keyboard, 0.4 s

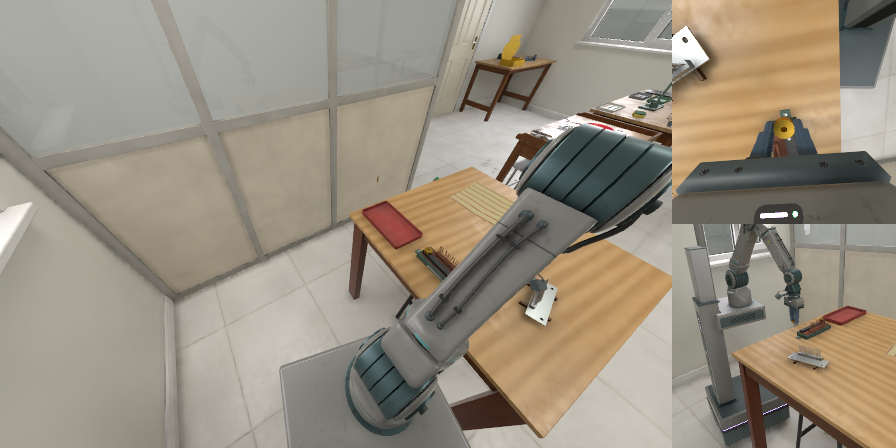R 459 632 353, -1 100 -1, -92 -1 -38, 28. Base. Camera 1516, 0 71 70, 100 0 0

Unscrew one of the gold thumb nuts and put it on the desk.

> d13 f6 s23 e46 x28
